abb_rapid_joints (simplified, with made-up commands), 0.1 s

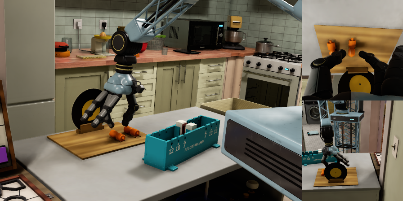R joints 3 63 26 73 -26 50 -82, 860 184 76, -2 7 -100, -32 94 7, 38, tips 0 -32 175, 30 122 159, 0 29 178, -30 124 157. Torso joints 623. Camera -338 605 486, 88 -40 -25, -40 -92 7
MoveAbsJ [3.2,63.2,26.4,72.8,-25.9,49.9,-82.0], v10, fine, tool0;
g_MoveTo 37.6;
Set_thumb [0.0,-31.7,175.4];
Set_index [30.3,122.5,159.0];
Set_middle [0.0,29.2,177.8];
Set_ring [-30.3,124.5,157.0];
Set_torso [623.3];

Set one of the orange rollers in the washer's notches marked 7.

MoveAbsJ [2.9,64.3,26.1,72.5,-26.1,49.1,-82.0], v80, fine, tool0;
g_MoveTo 36.3;
Set_thumb [0.0,-30.2,175.9];
Set_index [30.3,124.5,157.0];
Set_middle [0.0,27.2,177.3];
Set_ring [-30.3,124.5,156.9];
